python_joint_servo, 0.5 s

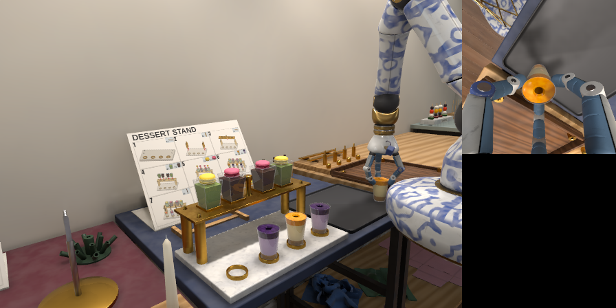R joints -24 25 -48 141 41 28 -68, 334 -95 76, 0 0 -100, 99 17 0, 42, tips 0 -30 146, 25 14 146, -25 15 146. Torso joints 525. Base. Camera -156 869 399, 78 -58 -22, -60 -80 -4
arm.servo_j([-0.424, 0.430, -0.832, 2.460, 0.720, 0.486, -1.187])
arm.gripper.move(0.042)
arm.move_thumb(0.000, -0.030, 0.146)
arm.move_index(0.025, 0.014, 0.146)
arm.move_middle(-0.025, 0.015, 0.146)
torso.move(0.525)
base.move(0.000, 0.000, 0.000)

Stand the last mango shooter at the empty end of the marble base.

arm.servo_j([-0.947, 0.220, -1.236, 2.458, 0.353, 0.636, -0.737])
arm.gripper.move(0.028)
arm.move_thumb(0.000, -0.022, 0.144)
arm.move_index(0.016, 0.009, 0.143)
arm.move_middle(-0.017, 0.009, 0.143)
